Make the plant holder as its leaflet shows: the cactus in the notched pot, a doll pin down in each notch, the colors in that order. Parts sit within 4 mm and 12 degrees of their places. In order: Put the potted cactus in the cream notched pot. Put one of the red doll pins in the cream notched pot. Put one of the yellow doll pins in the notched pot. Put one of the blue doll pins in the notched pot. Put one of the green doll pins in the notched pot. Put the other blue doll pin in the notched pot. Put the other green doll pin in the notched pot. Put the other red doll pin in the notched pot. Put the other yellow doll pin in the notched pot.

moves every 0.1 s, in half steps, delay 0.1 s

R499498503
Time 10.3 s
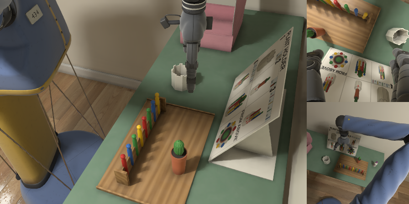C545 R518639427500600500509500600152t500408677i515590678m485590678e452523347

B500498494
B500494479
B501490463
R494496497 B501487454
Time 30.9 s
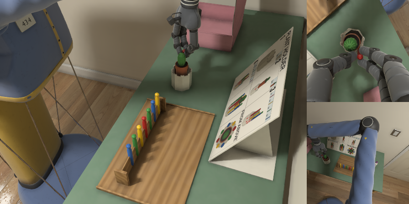C545 R518667484494600496451501587001t500487677i515512678m485510678e483539396

Rt500501500m500499500
R497500502t500499500i500501500m500501500
Rt500498500i500503500m500502500
Rt500496500i500504500m500504500
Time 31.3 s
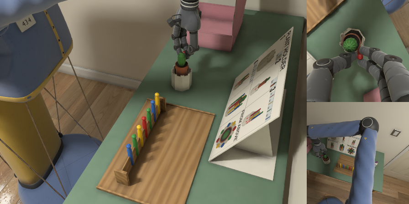C545 R519668484495600496451501587002t500487677i515513678m485511678e484540396

Rt500495500i500505500m500505500
Rm500506500
Rt500497500
hold
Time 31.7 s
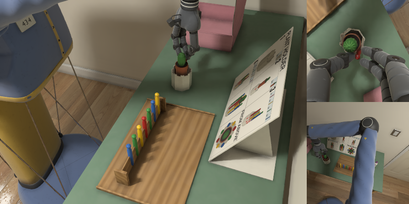C545 R519668484495600496451501587013t500482677i515518678m485516678e484541396

hold
R500496503
R500486503
R497472502e493482500
R497456500e486470498
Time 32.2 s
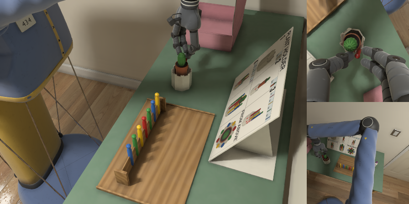C545 R519666484495600496451501587015t500481677i515518678m485518678e483540396

R497446495
R486458480500502500500
R477474460500506497500
R464488439500508497500
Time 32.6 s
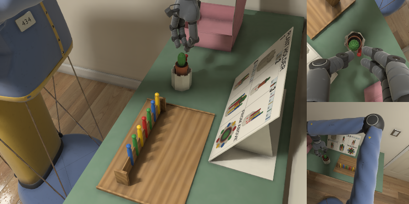C545 R516657481495600496452501588015t500481677i515518678m485518678e479533393

R453494420502510499500e466496411
R446498406502512499500e456498396
R442502397502512499500e450506388
R441514395500512497500e448514388
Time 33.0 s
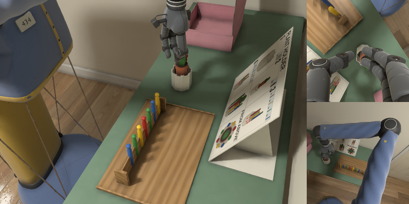C545 R506656462498600498460501592015t500480677i515518678m485518678e471532373

R444526400500512497500e450522398
R451538417502510499500e458530412
R462542436500508500500
R474534457497506500500
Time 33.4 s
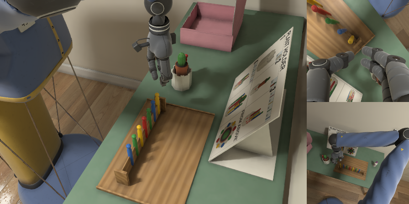C545 R495662443500600500467500594015t500480677i515518678m485518678e460536350

R483520475
R491506491500502500500
hold
R498498501
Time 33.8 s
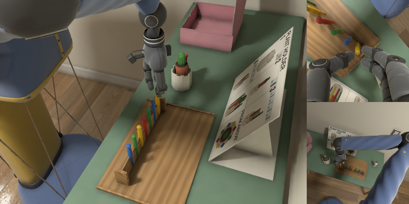C545 R491668436500600500470500595015t500480677i515518678m485518678e457540343

hold
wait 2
R504486512500498500500
R510470525500496500500
R520450545500492500500
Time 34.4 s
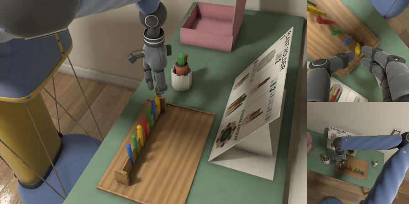C545 R492667436500600500469500595015t500480677i515518678m485518678e457539344

R531434564500488500500e515458556
R541438586498484501500e530458577
R550450602500482500500e541472589
R554472608500480500500e548486596
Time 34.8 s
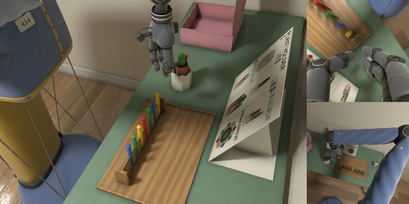C545 R499654450500600500461500592015t500480677i515518678m485518678e462531357

R555490608502480499500e550498599
R552506608500480497500e550508599
R549516605500480497500e549518597
R543530592502484499500e544526586
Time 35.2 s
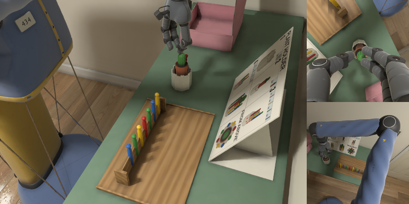C545 R511651473499600499447500585015t500480677i515518678m485518678e472529380

R534538569502488499500
R522532545500492497500
R512520528500494497500
R505508514
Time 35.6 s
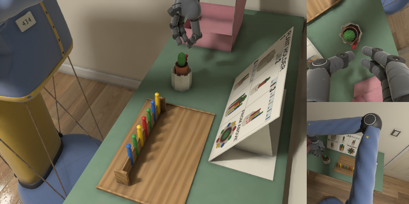C545 R519658488499600499439500580015t500480677i515518678m485518678e480534397

hold
hold
R499506491502504499500
R498516480502508499500
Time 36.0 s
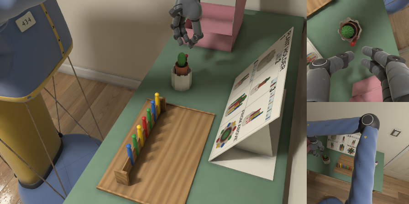C545 R521660491500600499438500578015t500480677i515518678m485518678e481535398

R499528474500510500500
R499536478500510500500
R498532490
R499520498
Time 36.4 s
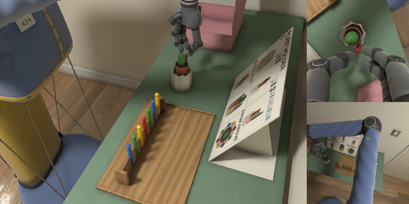C545 R521665486500600500443500582015t500480677i515518678m485518678e482539393

hold
hold
R501498502
R504500499
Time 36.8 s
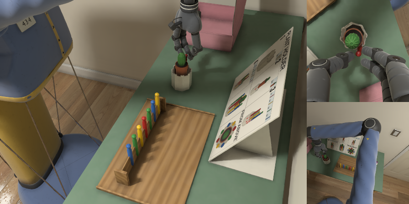C545 R521669485500600500444500583015t500480677i515518678m485518678e483541392

R507498500
R507498500
R504498499e501498504
R503498500
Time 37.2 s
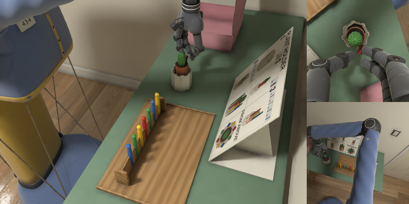C545 R522669484500600500444500583015t500480677i515518678m485518678e483542392

R504498499
hold
Ri500498499
R501498502
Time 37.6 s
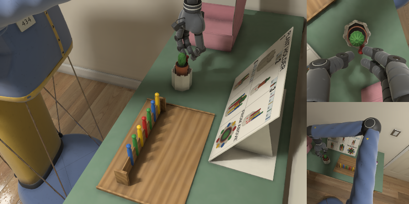C545 R523669484500600500444500583015t500480677i515519679m485518678e483541393

R497490502
R493482505
R495472503
R497464502
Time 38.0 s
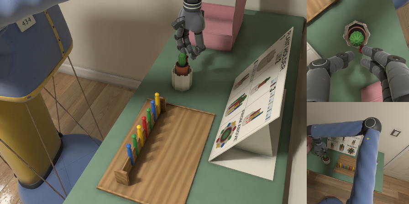C545 R523667484500600500444500583015t500480677i515517678m485518678e482540392

R500466503i500500501
R500474503
R500486503
hold
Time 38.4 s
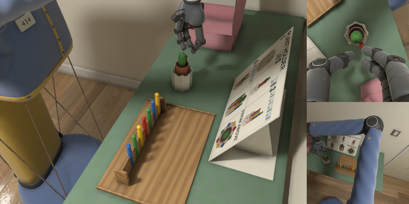C545 R523661484500600500444500583015t500480677i515518678m485518678e481536392

hold
hold
hold
R490484490500502500500
R481474477500506500500e482482474
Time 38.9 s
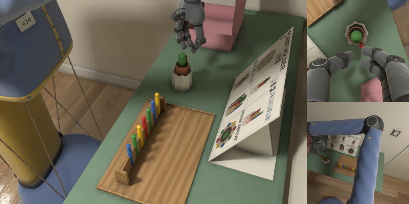C545 R523660484500600500444500583015t500480677i515518679m485518678e480536392

R467474453500510500500
R453482430498512501500
R440492408498514501500
R431500395500518500500e451500393
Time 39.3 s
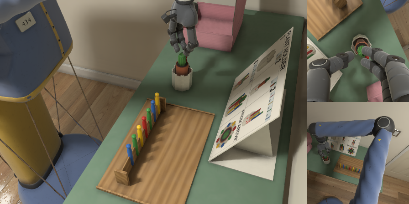C545 R514656471500600500451500587015t500480677i515517679m485518678e475532380

R427510390500520500500e445504392
R428522392498518501500e447518393
R435538404498516504500e457530408
R449546424500514503500e468536427
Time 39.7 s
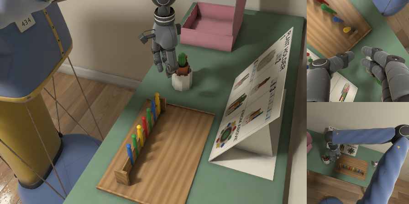C545 R500659449501600500462500593015t500480677i515517679m485518678e463534356

R466538448498510501500
R478524472
R488510489498502501500
hold
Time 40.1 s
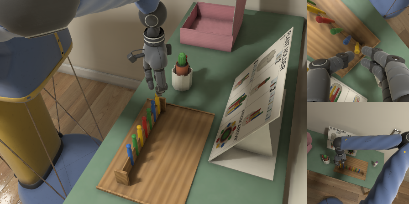C545 R491667436500600500470500595015t500480677i515517679m485518678e457539344

hold
R500498503
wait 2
R500502497
R503510493
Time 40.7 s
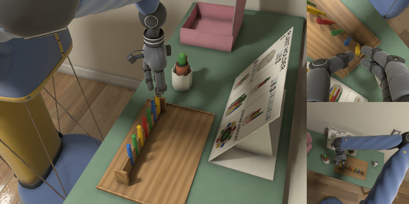C545 R491668435500600500470500595015t500480677i515517679m485518678e457540343

R502518496
R498522501
R498518504
R498512504t500505500i500494500m500496500
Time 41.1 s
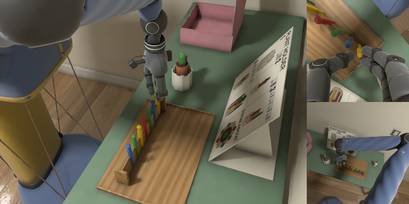C545 R492672434500600500470500595015t500480677i515517679m485518678e458543342

Rt500506500m500495500
Rt500506500i500493499m500495500
Rt500506500i500493499m500495500
R498498501t500506500m500495500
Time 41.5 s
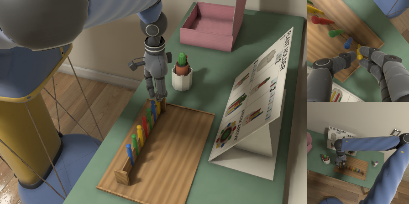C545 R492673434500600500470500595004t500486677i515512679m485514678e459544342

Rt500502499i500499499m500499499
R500496503
R500484503m500499499
R500466503e486478498
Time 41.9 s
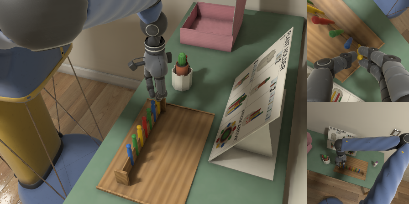C545 R492673434500600500470500595001t500488677i515510678m485513678e459544342

R498440501e474462498
R498418504e468454496
R502404513500504500500e468448503
R507400527500512500500e477448516
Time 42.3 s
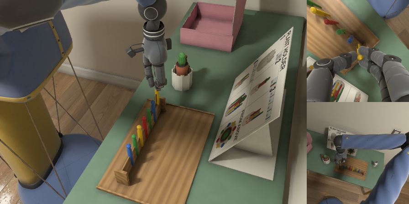C545 R492659435500600500470500596001t500488677i515510678m485513678e454536342

R517402552498524501500e496450540
R530412577498534501500e517456562
R538436603498546501500e542470583
R544460621500556503500e558484599
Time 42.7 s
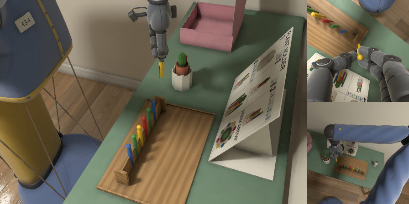C545 R497638447501600500491500600001t500488677i515510678m485513678e452524351

R547482629501558502500
R543498624500556500500e555496608
R536516607499550498500e542490605
R530530587500540497500e539510580
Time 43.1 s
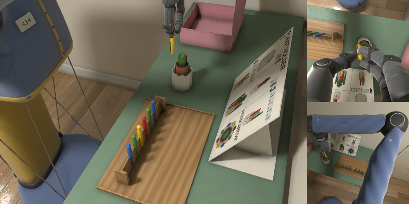C545 R507636474499600499534501594001t500488677i515510678m485513678e465521376

R519550558503528498500e541536544
R511566534502516499500
R505568514502506499500
R499560506
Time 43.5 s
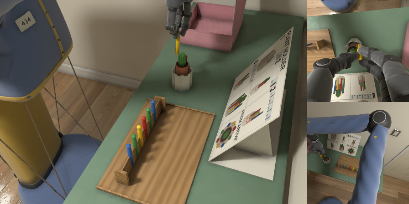C545 R511648485499600499551501586001t500488677i515510678m485513678e474525390

R497542502
R497524502500500497500
R497510502
hold
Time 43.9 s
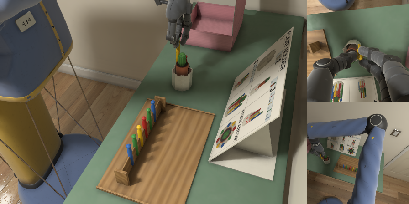C545 R511656485500600500551500586001t500488677i515510678m485513678e478532390

hold
hold
R500502503499500496500
R500504500500500493500
R499506498e498498497
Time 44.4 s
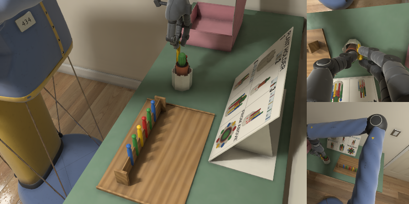C545 R512657485502600500551499586001t500488677i515510678m485513678e478533390

R497508500499500496500e500500500
R498510501
R500510503
R500508503
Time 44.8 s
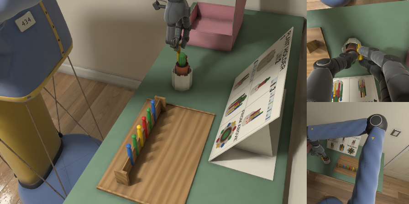C545 R512659484505600500551498586001t500488677i515510678m485513678e478532389

R497508502
R497508502
R500508503
R500506503
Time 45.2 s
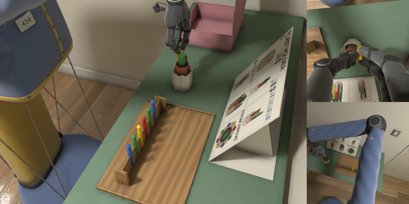C545 R512661484505600500551498586001t500488677i515510678m485513678e479534390

hold
hold
R497500502
R497506502
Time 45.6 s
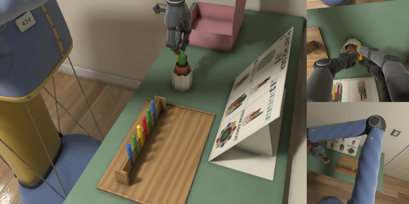C545 R512662484505600500551498586001t500488677i515510678m485513678e479535390

R498514501
R498518501
R500516503
R500510503
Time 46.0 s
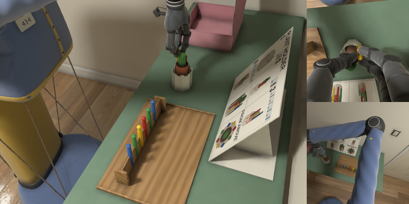C545 R512665484505600500551498586001t500488677i515510678m485513678e480537390

Rt500501500m500499500
R497498502t500499500i500501500m500501500
Rt500498500i500503500m500502500
Rt500496500i500504500m500504500
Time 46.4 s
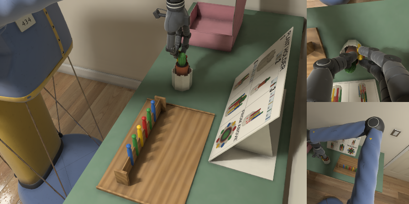C545 R511667484505600500551498586002t500487677i515510678m485513678e481538390

Rt500495500i500505500m500505500
Rt500495500i500505500
Rm500501500
R500496503
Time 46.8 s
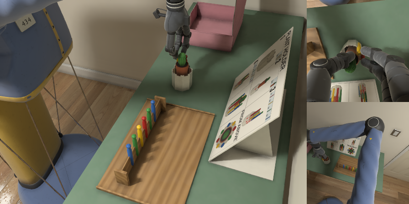C545 R511667484505600500551498586013t500482677i515516678m485518678e481538390

R500486503
R498474501e490484497
R494458495500496500500e482472488
R490448483500492500500e477470477
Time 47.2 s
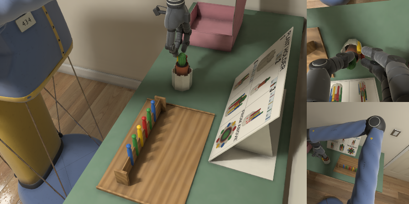C545 R511663484505600500550498586014t500481677i515517678m485518678e480536390

R483460463498484501500e473476458
R474480440500476503500e470486440
R467492415500466503500e461488420
R458496400500458503500e451490407
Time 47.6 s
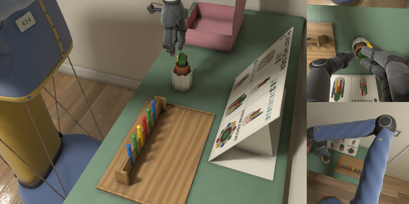C545 R507656473504600500537498593014t500481677i515517678m485518678e473530380

R454500390500454503500e444494400
R455500387498452504500e440496401
R453510389498452504500e440504405
R455524392497454502500e443512413
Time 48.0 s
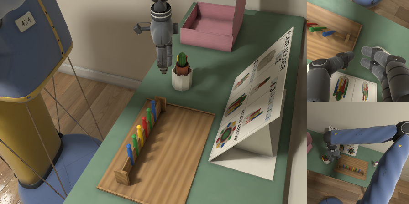C545 R497657448502600501501499600014t500481677i515517678m485518678e460527358

R461536407497460502500e456522428
R469540429497470502500e471528445
R479532453497480502500e485522464
R489520474498488501500e491514480
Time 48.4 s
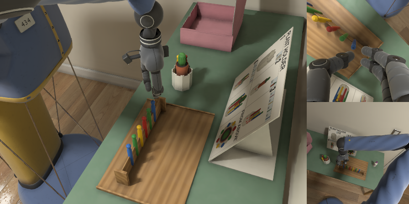C545 R489665429500600501474499596014t500481677i515517678m485518678e450531341

R495508489497494500500e496508491
R496500498e499506496
Re500504497
hold
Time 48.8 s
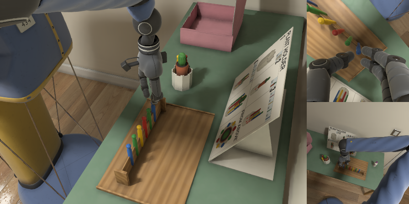C545 R488667426500600500470500595014t500481677i515517678m485518678e449533339

hold
R498504501
R499510498
R499518498
R498524501
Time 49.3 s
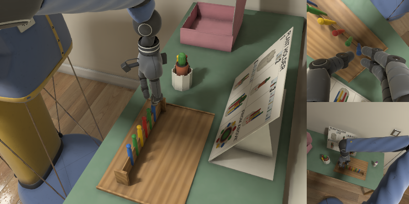C545 R488668426500600500470500595014t500481677i515517678m485518678e449534339

R500522503500500500500
R500512503t500505500i500497501m500495500
R497504502i500496501
Rt500506500i500496500m500494500
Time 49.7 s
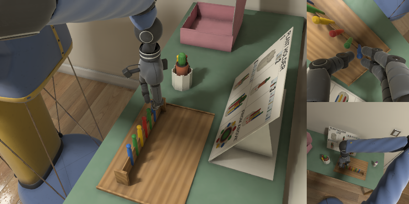C545 R488673426500600500470500595012t500482677i515517678m485517678e451537338

Rt500506500i500494500m500494500
Rt500505500i500494500m500494500
Rt500500499i500494500
Rt500503499i500499499m500498499
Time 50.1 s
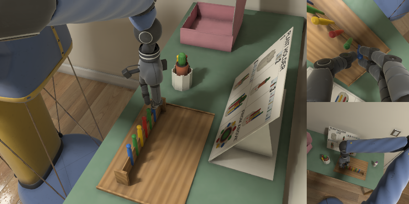C545 R488673426500600500470500595001t500488677i515511679m485511679e451537338

hold
R500496503
R500484503i500499499e492490499
R498468501e483480497
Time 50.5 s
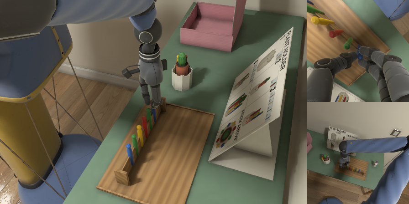C545 R488673426500600500470500595000t500488677i515511679m485510679e451537338

R497442502e474468494
R498420504e464458494
R500416503e460458496
R502426506e467464499
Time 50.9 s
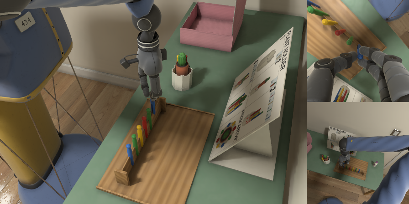C545 R488661426501600500470500595000t500488677i515512678m485510679e446529338

R507450520e491476511
R510476539e517488527
R520492567500502503500e542494546
R529496590500504500500e558496569
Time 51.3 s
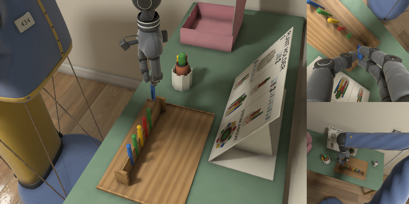C545 R489650430500600500470500595000t500488677i515512678m485510679e443523342

R534498608500504500500e568498586
R538498623500504500500e572502599
R538498627e570506602
R537500626502502499500e562510601
